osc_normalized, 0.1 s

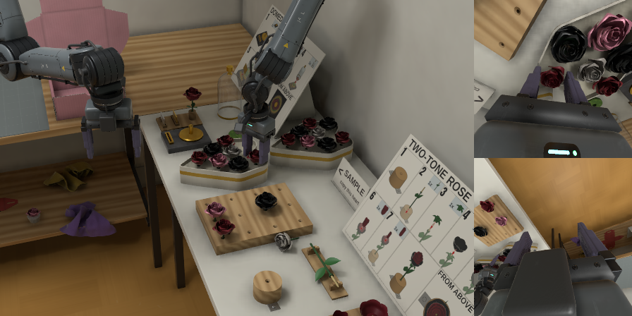R 388 54 261, 0 0 -100, 0 -100 0, 94. L 156 401 79, -1 1 -100, -71 -71 0, 47. Base. Camera 1568 247 1048, -82 6 -57, 7 100 1

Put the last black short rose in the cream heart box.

[0.000, 0.000, 0.000, 0.000, 0.000, 0.000, -1.00, 0.036, 0.004, 0.083, 0.000, 0.000, 0.000, -0.31, 0.000, 0.000, 0.000]
